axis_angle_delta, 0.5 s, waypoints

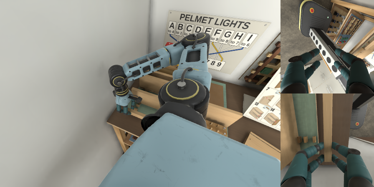R 293 -318 67, -11 0 -99, -6 100 1, 10, tips 19 -12 129, 19 15 130, -19 15 130, -19 -12 130. L 116 302 40, -28 -65 -71, 39 -75 54, 37, tips 19 27 131, 19 -26 131, -19 -27 131, -19 26 131. Base. Head -62 50. Camera 87 -68 576, 30 -57 -77, -88 -47 0

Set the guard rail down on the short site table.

right position: 0.0 0.1 -3.0; rotation: 0.90 -0.44 0.05 0.2; gripper: 0.0; thumb: 0.0 3.4 -2.3; index: 0.0 -5.0 -5.2; middle: 0.0 -5.0 -5.0; ring: 0.0 4.7 -4.6
left position: -0.1 0.0 0.0; rotation: 0.00 -1.00 -0.05 0.4; gripper: 3.7; thumb: 0.0 0.0 -0.1; index: 0.0 0.0 0.0; middle: 0.0 0.1 0.0; ring: 0.0 -0.1 0.0
base: 0.0 0.0 0.0
head: 0.6 0.0
